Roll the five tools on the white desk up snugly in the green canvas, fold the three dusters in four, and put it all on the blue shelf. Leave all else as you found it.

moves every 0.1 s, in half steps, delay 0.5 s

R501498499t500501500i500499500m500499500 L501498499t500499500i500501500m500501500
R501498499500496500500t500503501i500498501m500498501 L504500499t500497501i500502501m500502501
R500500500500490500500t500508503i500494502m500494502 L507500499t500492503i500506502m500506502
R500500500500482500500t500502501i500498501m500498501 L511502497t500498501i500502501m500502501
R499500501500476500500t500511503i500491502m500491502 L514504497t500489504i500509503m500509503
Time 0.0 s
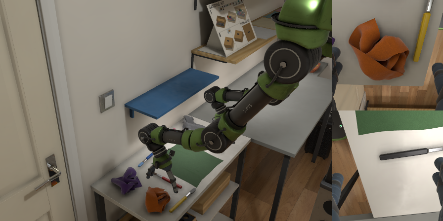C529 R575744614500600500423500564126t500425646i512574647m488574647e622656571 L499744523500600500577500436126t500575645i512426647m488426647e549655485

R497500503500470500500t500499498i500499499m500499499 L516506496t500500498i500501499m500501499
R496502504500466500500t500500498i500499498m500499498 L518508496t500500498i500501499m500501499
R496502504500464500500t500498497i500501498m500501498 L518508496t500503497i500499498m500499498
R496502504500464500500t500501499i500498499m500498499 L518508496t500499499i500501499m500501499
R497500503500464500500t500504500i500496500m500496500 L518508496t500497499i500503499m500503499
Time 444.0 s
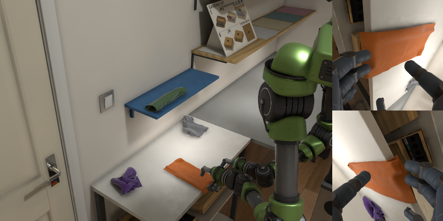C529 R571759553448574544534565432049t500467645i512532646m488532646e678697551 L551755536466573559438435545049t500534645i512468647m488468647e589691417

hold
hold
hold
R499506501t500498500i500502500m500502500 L499504501t500501500i500499500m500499500
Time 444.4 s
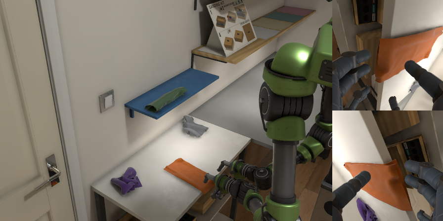C529 R571762554450574545537566435049t500467645i512532646m488532646e677697550 L554761533465572560438434543049t500534645i512468647m488468647e586691417

R493512504t500496500i500504500m500504500 L493510504t500502500i500498500m500497500
R486520505i500504500 L489516508
R482524507t500496500i500504500m500504500 L483520511t500503500i500497500m500497500
R480528508t500496500i500504500m500504500 L479524512
R479528510 L477522514
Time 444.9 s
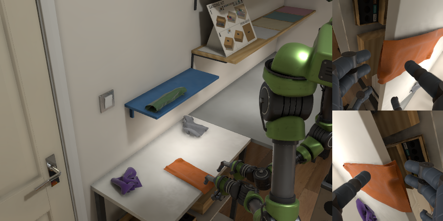C529 R571762554450574545537566435049t500467645i512532646m488532646e677697550 L554762533465572560438435544049t500534645i512468647m488468647e587691417

R474522514 L474518517
R471512519 L471510519
R467504524 L471504522
R468498525 L473500521t500499500i500501500m500501500
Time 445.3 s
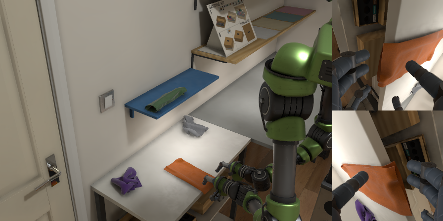C529 R568765555450574545537566435057t500462645i512536646m488536646e674698548 L552764534465572560438435544054t500536645i512466647m488465647e589692419

R477490517t500504500i500497500m500497500 L479494515
R490482507t500503500 L489486508m500501500
R497476500i500498500m500498500 L497480503t500496500i500503500m500503500
R501472496501500501500t500506500i500495500m500495500 L501478499t500498500i500502500m500502500
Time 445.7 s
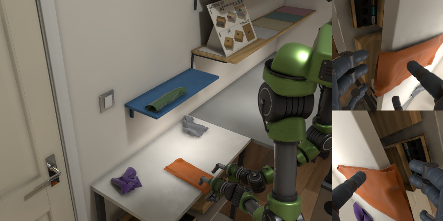C529 R564769557450574545538566435061t500460645i512539646m488539646e670699545 L548767537465572560438435544056t500537645i512464647m488464647e592694424

R503476497t500501500i500499500m500499500 L501480499t500496500i500503500m500503500
R503480497t500505500i500496500m500496500 L501484499t500499500i500501500m500501500
Rt500501500i500499500m500498500 Lt500501500
Rt500504500i500497500m500497500 Lt500501500
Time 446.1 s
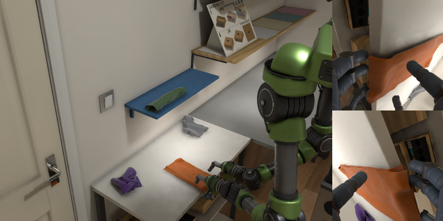C529 R561767560450574545538566435057t500463645i512537646m488537646e670699544 L545766539465573560438435544054t500536645i512465647m488465647e593694425

Rt500499500i500499500m500499500
hold
hold
R504500496t500498500i500502500m500502500 L506498497t500501500i500498500m500499500
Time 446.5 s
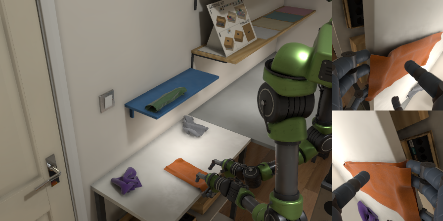C529 R561764559449573545537566435051t500466645i512534646m488534646e671699545 L545763539465573559438435544049t500533646i512467647m488467647e593694424

R509500494t500496500i500504500m500504500 L509500494t500503500i500496500m500497500
R516500490t500496500i500505500m500505500 L514500489
R521500488t500496500 L517502486t500504500i500496500m500496500
R524500485t500495500i500505500m500505500 L520502483t500504500i500497500m500496500
R526502486 L520504483t500504500i500497500m500496500
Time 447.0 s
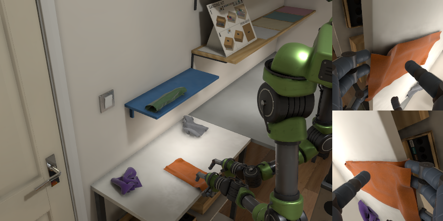C529 R561763559449573546537566435050t500466645i512533647m488533647e671699545 L545763539465573559438435544050t500534645i512467647m488467647e593694424

R521508488t500495500i500505500m500505500 L517508486t500504500i500496500m500496500
R516516493 L514514492t500504500i500496500m500496500
R510524496t500494500i500506500m500506500 L509520494t500504500i500496500m500496500
R504528499t500496500i500504500m500504500 L506522497t500504500i500496500m500496500
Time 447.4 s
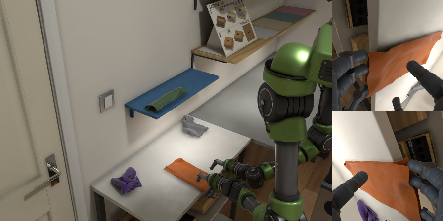C529 R564763557449573546537566435059t500461645i512538647m488537646e672698546 L547763537465573559438435544058t500538645i512463647m488464647e592693422

R503526500t500496500i500505500m500505500 L503520500
R501522501i500503500 L501518499
Rt500498500
Lm500499500
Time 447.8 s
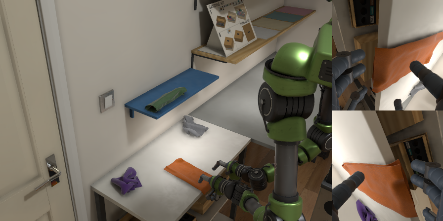C529 R566765556449573546537566435069t500456645i512542647m488542647e673698547 L549765535465572559438435544066t500542645i512459647m488459647e591693421

hold
hold
R496500504 L496500504
R491502508 L490500507
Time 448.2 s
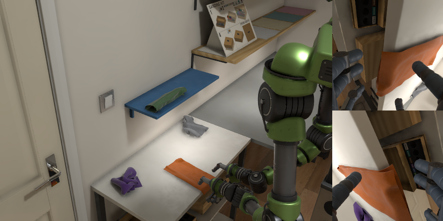C529 R567769556449573546537566435077t500453645i512547647m488547647e672698547 L550768535465572560438435544071t500545645i512457647m488457647e590693422

R483502514 L483500514
R477502519 L480500517
R474502522 L474500519
R473502524 L474502519
R477502519 L477502517
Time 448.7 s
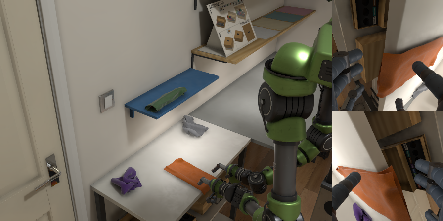C529 R566769557449573546537566435078t500452645i512547647m488547647e671698546 L549768536465572560438435544072t500545645i512457647m488456647e591694423

R481500515 L481502512
R489500508
Rt500503500i500497500m500497500
R501496499t500504500 L500494500t500496500i500503500m500503500
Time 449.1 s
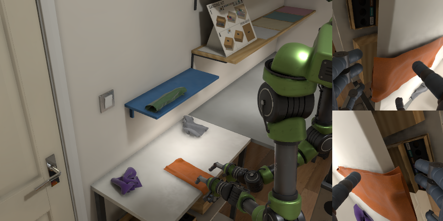C529 R562770560449573545537566435078t500452645i512547647m488547647e669699544 L545768538465572560438435544072t500545645i512457647m488456647e592695426

R504490496i500497500m500497500 L504490499t500497500
R504488493t500501500i500499500m500499500 L507488496t500499500i500501500m500501500
R506486492t500504500i500497500m500497500 L507488496t500495500i500504500m500504500
R506486492i500497500m500497500 L506488494i500505500m500505500
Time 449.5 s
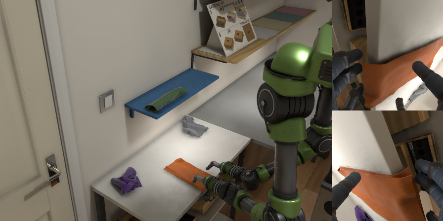C529 R560770562449573545537566435077t500452645i512547647m488547647e667699543 L543769540465573559438435544072t500545645i512457647m488456647e593695428

R506484492t500505500i500491500m500491500 L507486496t500495500
R506484492t500505500i500495500m500495500 L507486496t500495500i500505500m500505500
R506484492t500505500i500492500m500492500 L507488496t500495500i500505500m500505500
R504484493t500505500 L507488496t500495500i500505500m500505500
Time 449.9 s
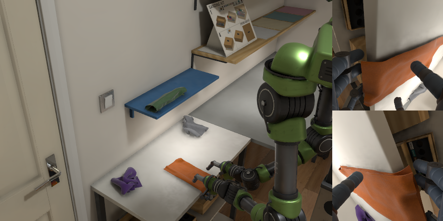C529 R560769561449573546537566435071t500456645i512544647m488544647e668699544 L544768540465573559438435544067t500542646i512459647m488458647e593695427

R504486493t500505500i500495500m500495500 L507488496t500496500i500505500m500505500
R504490496t500505500i500495500m500495500 L504490496t500497500i500503500m500503500
Rt500501500i500499500m500499500 L503494497i500502500m500503500
Rt500505499i500496499m500496499 Lt500496499i500503499m500503499
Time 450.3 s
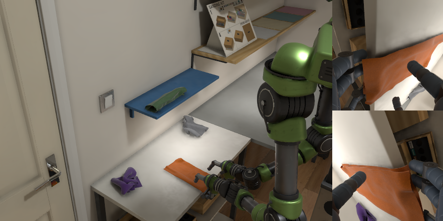C529 R561766560449573545537566435059t500461645i512537647m488537647e670699544 L544766539465573559438435544055t500536646i512465647m488464647e593694425

Rt500502500i500499500m500499500 Lt500499500i500501500m500501500
Rt500506499i500496499m500496499
Rt500501500i500499500m500499500
Rt500502500i500497500m500497500 Lt500498500i500503500m500503500
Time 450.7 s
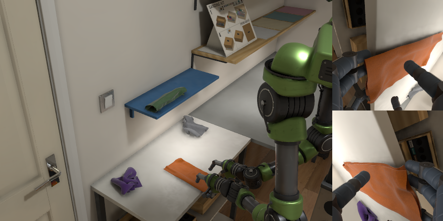C529 R561765559449573546537566435048t500466645i512532647m488532647e671699545 L545764538465573559438435544047t500532646i512469647m488468647e593694424

R500500497501490499500t500501500i500499500m500499500 L501500499t500496499
R499500496501482499500t500502501i500498501m500498501 L503500497t500497500
R499500496503474497500t500504501i500496501m500496501 L506500497
R500498494501472499500i500496500 L507502496t500497500i500503500m500503500
R503500494501478499500t500505500i500495500m500495500 L507502496i500503500m500503500
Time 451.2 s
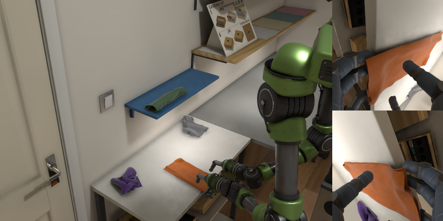C529 R561765559449573546537566435042t500470645i512529646m488530646e671699545 L545764538465573559438435544044t500531646i512470647m488470647e593694424

Rt500505500i500494500m500494500 L507502496t500495500i500505500m500509500
R504502496t500505500i500495500m500494500 L507502496t500496500i500505500m500505500
R506502494t500505500i500495500m500494500 L509502494t500492500i500509500m500508500
R506502494500498500500t500505500i500494500m500494500 L507502493t500496500i500505500
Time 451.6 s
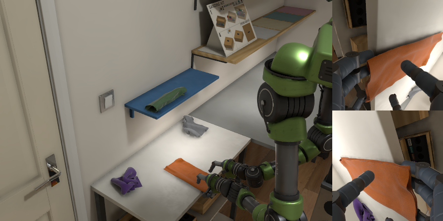C529 R561765558446573541545566440035t500474646i512526647m488526647e674698545 L546764538465572560438435544038t500528645i512473647m488472647e593694424

R507502493t500505500i500495500m500494500 L507502493t500492500i500508500m500505500
R506502494t500505500i500495500m500494500 L506502494t500496500m500505500
R506502494t500505500i500494500m500494500 L507502496t500496500i500505500m500505500
R504502493t500505500i500495500m500494500 L507502496t500496500i500505500m500505500
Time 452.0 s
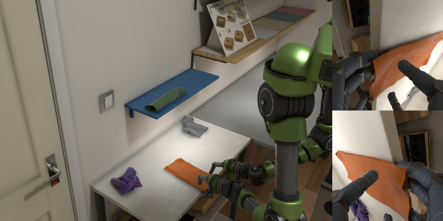C529 R561765557444574537549566443024t500479646i512520647m488520647e676698546 L547765538465572560438435544027t500522645i512478647m488479647e592694423

R504502493t500505500i500495500m500494500 L507502496t500496500i500505500m500505500
Rt500505500i500494500m500494500 Lt500496500i500505500m500505500
R503500497t500505500i500494500m500494500 Lt500496500i500505500m500505500
Rt500505500i500494500m500494500 L501500499t500496500i500505500m500505500
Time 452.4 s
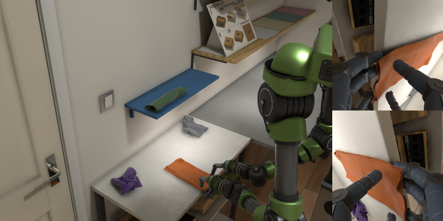C529 R562765556443574537549566443012t500485646i512515647m488514647e677697546 L547765537465572559438435544014t500516645i512486647m488485647e592693422

Rt500506500i500494500m500493500 Lt500496500i500505500m500505500
Rt500506500i500494500m500494499 Lt500496500i500506500m500506500
Rt500505499i500494499 Lt500495500i500506500m500506500
Rt500508496i500493497m500492496 Lt500495500i500506499m500506499
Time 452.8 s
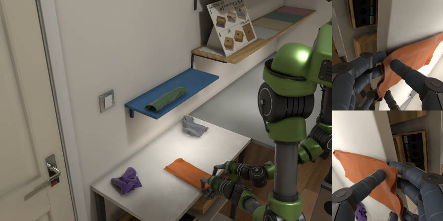C529 R563766556443574537549566443000t500490646i512508647m488507647e677697547 L548765536465573560438435544004t500511645i512491647m488491647e591693422

Rt500512494i500490495m500488495 Lt500497499i500504499m500503499
Rt500515492i500488494m500486493 Lt500492497i500508497m500507497
Lt500491496i500509496m500508496
R500496500t500515493m500487494 L500496500
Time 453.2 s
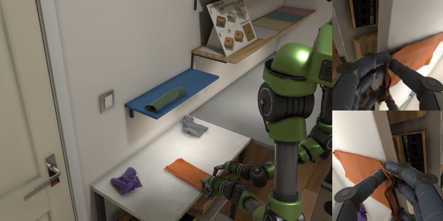C529 R563766556443574537549566443000t500492647i512506648m488505649e677697547 L548765536465573559438435544000t500509647i512495648m488495648e591693422

R499476501499502499500 L497476503i500508497m500508497
R494456503499504499500 L494454506499500499500t500492497
R491444506497506497500 L493442507t500492496i500508496
R491442506497506497500 L493442507499498496500
R493444507497506497500 L494446506499498496500
R493446507497506497500 L493446507499498496500t500492497
R491446508497506497500 L494444508499500496500i500507497
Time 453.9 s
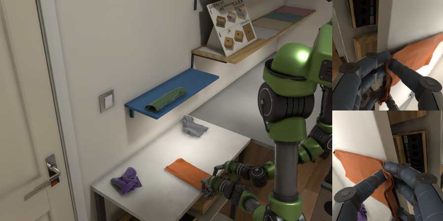C529 R563764556444574537549566443000t500493646i512505648m488505648e677697547 L548764536465573559438435544000t500508647i512496648m488495648e592693421

R491446508494506497500 L491444511497502494500
R490444510494506497500 L491442511497502494500
R490442510494506497500 L491442511496502496500
R489442511494504497500 L491442511496502496500
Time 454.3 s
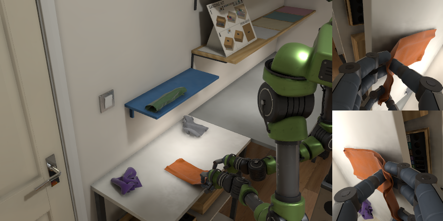C529 R561755557446575538548564440000t500493646i512505648m488505648e679697547 L547755537466574558436436544000t500509646i512496648m488496648e593692419

R489442511494504497500 L490442513494502494500
R490442513493506498500 L490442513
R490440513492506497500 L488438514496502493500
R487426518490508496500 L487426518494502491500
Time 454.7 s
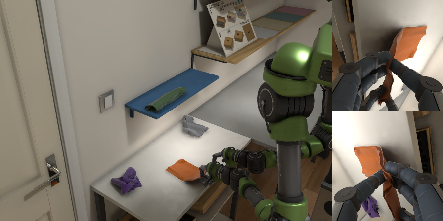C529 R560747558449577537547562437000t500493646i512505648m488505648e679697546 L545747539469576557435439545000t500509646i512496648m488496648e595691419

R484410524489508494500 L484408527493502490500
R484398532489510494500 L485398534492504491500
R487394541489510494500 L487394541490506490500
R489394547489508491500 L492396547489508491500
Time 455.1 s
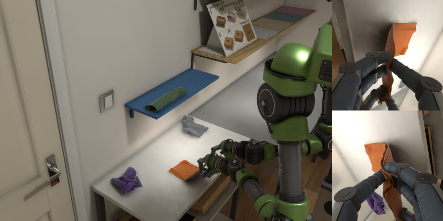C529 R558738560451579536547559434000t500493646i512505648m488505648e678697545 L544738541471578556434442547000t500509646i512496648m488496648e597692420

R493396554489508491500 L496396554490510490500
R495396558489508491500 L498396558489512491500
R498398561490508493500 L500398561490512490500
R500400564490508493500 L500398564490510490500
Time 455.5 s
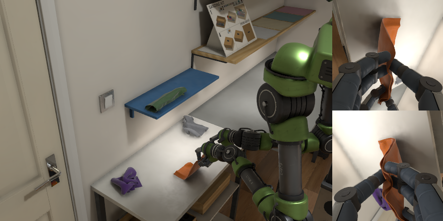C529 R556725564455583533545553428000t500493646i512504648m488505648e673698542 L541724545476581553431447549000t500509646i512496648m488496648e596694427

R505402565490508493500 L505402565490510490500
R510404568492508494500 L509402567490508493500
R514406570494508494500 L514406570493508496500
R520410572497508494500 L521408571496506499500
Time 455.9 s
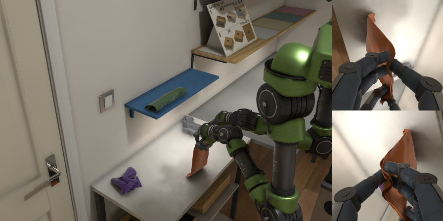C529 R554709572460587530544547423000t500493646i512504648m488505648e663700540 L540709553483585550431454556000t500509646i512496648m488496648e591699442

R524412574499508496500 L526412573497506500500
R528412575500508497500 L528412575497506500500
R528414575500508497500 L528414575497506500500
R528414575500508497500 L528412575499506499500
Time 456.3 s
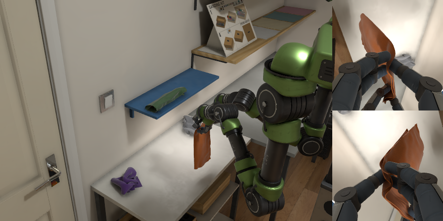C529 R555694582465590527542541419000t500493646i512504648m488505648e651700542 L540694563489588546432460561000t500509646i512496648m488496648e583700463

R527414577499508496500 L528414575499506499500
R526416578499508496500 L526414575499506499500
R524418580500508497500 L524418580497506500500
R523424584500506497500 L520422584
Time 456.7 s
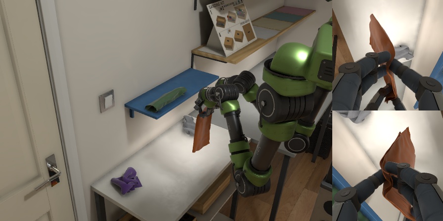C529 R558681594468591527540539417000t500493646i512504648m488505648e639698546 L544680575491589544434461564000t500509646i512496648m488496648e578696482

R518428588 L518428588
R515434594503502497500 L514432592500502500500
R513436596503502497500 L511436595500502500500
R508440598 L507440596t500491496i500508496
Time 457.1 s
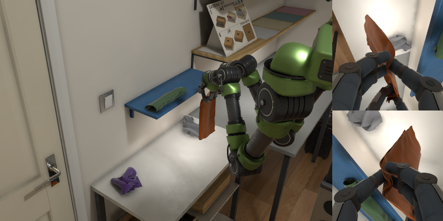C529 R562668607471592528537537415000t500493646i512504648m488505648e627694556 L548667587493590543436463567000t500509646i512496648m488496648e576689499

R503442598501502499500 L503442595500502503500t500490496i500509496m500509496
R493448593 L491446592t500489495i500510496m500510496
R479452590 L480452589t500488494i500511495m500511495
R460462583 L460462583t500487494i500512495
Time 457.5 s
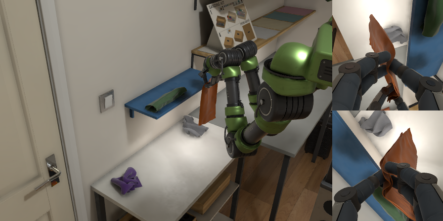C529 R564657621472592528536537414000t500493646i512504648m488505648e619687568 L550656601494590542437464568000t500509646i512496648m488496648e575679515

R444468577 L441470577t500486494m500512495
R428478572 L424478571
R417482569503498500500 L413484568
R410486568 L408488566m500511494
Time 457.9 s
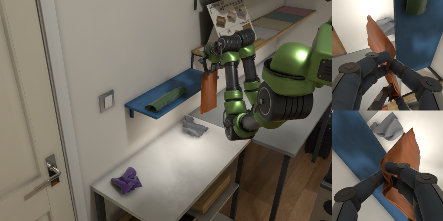C529 R564649636474592529535537414000t500493646i512504648m488505648e613680580 L550648617493591542438464569000t500508646i512496648m488496648e574667526

R408488566501496501500 L404490565
R408488566 L404490565
R408490566501496501500 L404492565i500512494
R411490564501496501500 L408492564
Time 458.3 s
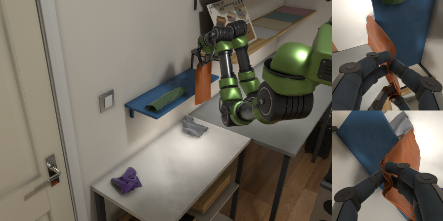C529 R556644649474592529535537414000t500493646i512504648m488505648e608672587 L542643630493591541438464569000t500508646i512496648m488496648e569657533

R416492559501496501500 L413494559
R426492553 L421494551
R438494543501498501500 L434496541
R459494526501498501500 L456496526
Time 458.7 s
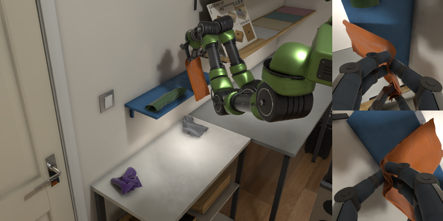C529 R541643660474592528537537415000t500493646i512504648m488505648e602663592 L527642641493591541438464570000t500508646i512496648m488496648e561646538

hold
L490498501
Lt500489495i500509496m500509496
Lt500492497i500507497m500507497
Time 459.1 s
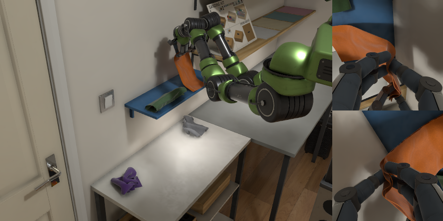C529 R528642670473592528539537415000t500493646i512504648m488505648e597653596 L514641651493591541438464570000t500508646i512496648m488496648e555632541

R500498497
hold
hold
L500498492
